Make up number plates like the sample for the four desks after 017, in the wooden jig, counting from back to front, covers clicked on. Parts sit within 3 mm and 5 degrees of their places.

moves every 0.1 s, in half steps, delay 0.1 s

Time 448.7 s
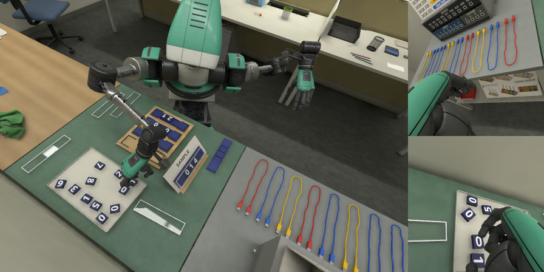C554 R456684324504600497415502448025t517519606i517575608m506544574r490541566l478539560e421630405 L621654420500600500499500600096t515512623i521394624m504394625r487393622l472396602e626667500

R422558427502536508500
R435558438501530506500
R454548456501520504500
R470536472499514504500
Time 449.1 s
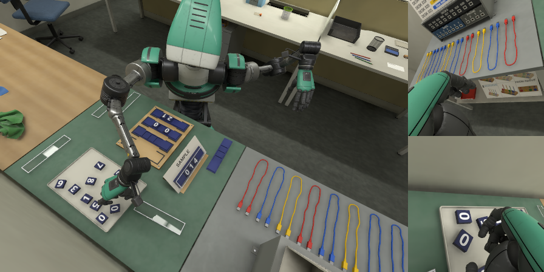C554 R440694309499600500405499470025t517519606i517575608m506544574r490541566l478539560e432641397 L621653420500600500499500600096t515512623i521394624m504394625r487393622l472396602e626667500

R488518486
hold
hold
hold
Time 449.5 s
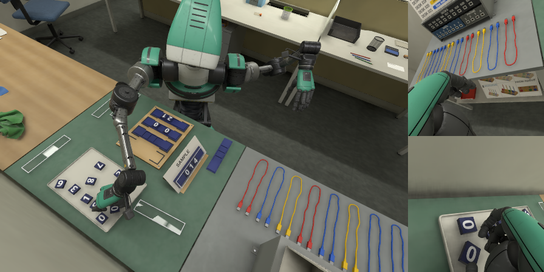C554 R436699305498600500403498476025t517519606i517575608m506544574r490541566l478539560e438647394 L621654420500600500499500600096t515512623i521394624m504394625r487393622l472396602e626667500

R500500500500500500500
hold
R497502503
R493508504
R492520502
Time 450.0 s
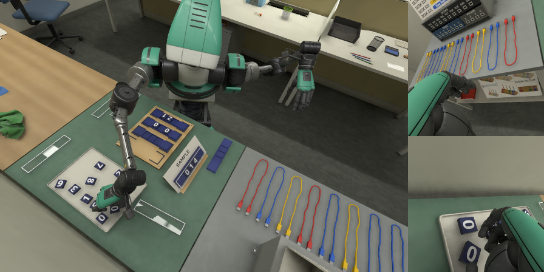C554 R436699306498600500403498476025t517519606i517575608m506544574r490541566l478539560e438647394 L621654420500600500499500600096t515512623i521394624m504394625r487393622l472396602e626667500

R498530500
R500528500
R500518502
hold
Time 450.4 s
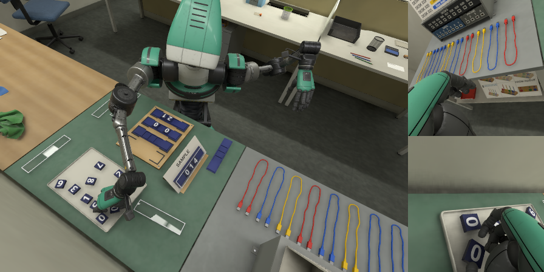C554 R435704306498600500403498476025t517519606i517575608m506544574r490541566l478539560e437649394 L621654420500600500499500600096t515512623i521394624m504394625r487393622l472396602e626667500

hold
hold
R500500500t500502500i500497500
Rt500505500i500495500
Rt500504500i500495500
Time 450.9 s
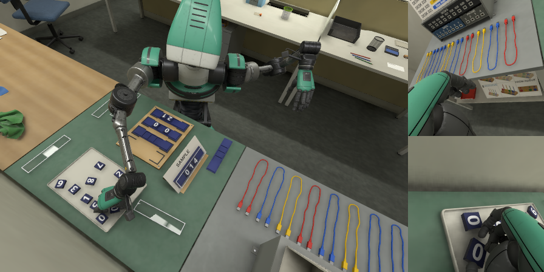C554 R435705306498600500403498476024t517520606i517573608m506544574r490541566l478539560e436649394 L621654420500600500499500600096t515512623i521394624m504394625r487393622l472396602e626667500

Ri501495500
Rt500501500i500495500
Rt500503500i500497500
Rt500501500i500498499
Rt500503499i500497498m500500498r500500498l501500498
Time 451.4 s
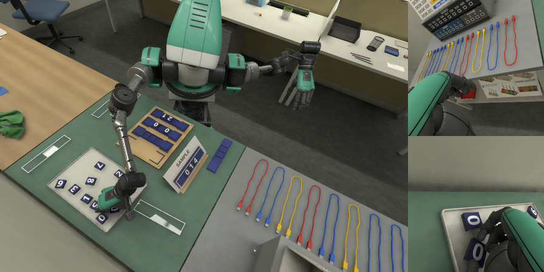C554 R435705306498600500403498476018t517523607i517568608m506544574r490541566l478539560e436649394 L621654420500600500499500600096t515512623i521394624m504394625r487393622l472396602e626667500

R500496500m500500497r500500497
R500480500t501504498i501495498m500500497l501500497
R500458502500496500500t500504498i501494498m500500497r500500497e497472505
R509442518500480500500t500505498i501493498m500500497r500500497l500500498
R515436537498462500500m500500497l500500498
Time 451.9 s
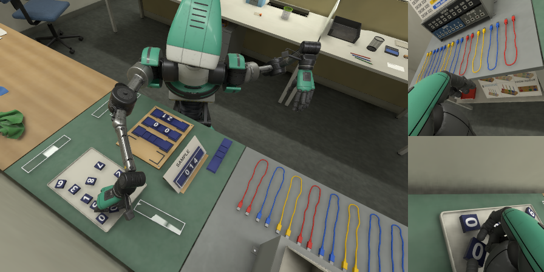C554 R435702306498600500403498475017t517524607i517568608m506544571r490540563l479539557e436647395 L621654420500600500499500600096t515512623i521394624m504394625r487393622l472396602e626667500

R522444556498444500500t500506498i501492497m500500497r500500497l500500498
R530456569496432501500
R534468578497422503500t500507498i502491497m500500497r500501497l501501498e391466575
R535474582499418502500e400478578
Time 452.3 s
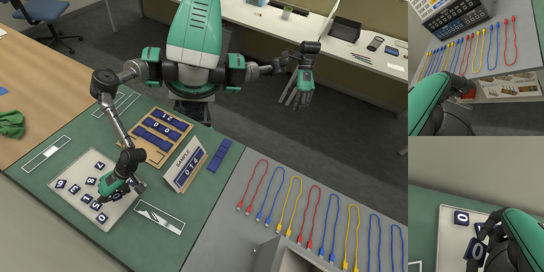C554 R439691315497600498417496444017t517524607i517568608m506544567r490540559l479539554e418635404 L621654420500600500499500600096t515512623i521394624m504394625r487393622l472396602e625667500

R535478582499416502500t500507497m500500497l500501498e410492578
R535482582499416502500e416506578
R535486584499416502500m500501498r499501499e424520577
R535490584499416502500e432528575
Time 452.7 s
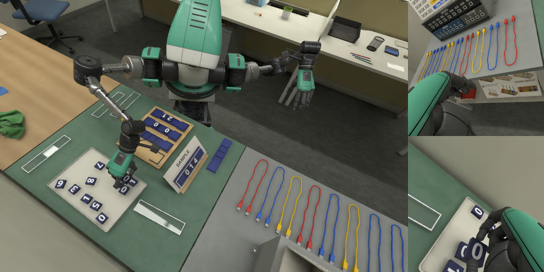C554 R447687332496600495460494409017t517524607i518568609m506544564r490541557l479540552e399633420 L621653420500600500499500600096t515512623i521394624m504394625r487393622l472396602e626667500

R535490582499414504500r499501499l500501499
R535492582499414504500
R535494582501416504500
R535496582501416504500
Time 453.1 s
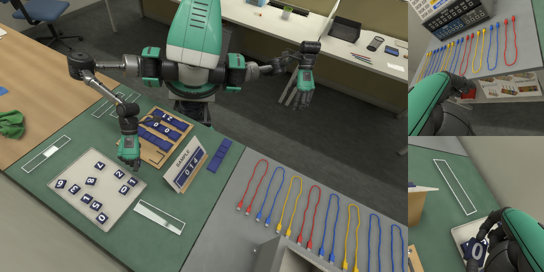C554 R454686348497600493517493402017t517524607i518568609m506545563r490542556l478541551e387639433 L621653420500600500499500600096t515512623i521394624m504394625r487393622l472396602e625667500

R535498582500416506500
R535500582500416506500e483520533
R535502582501416506500e489512523
R535504582501414506500e495508512
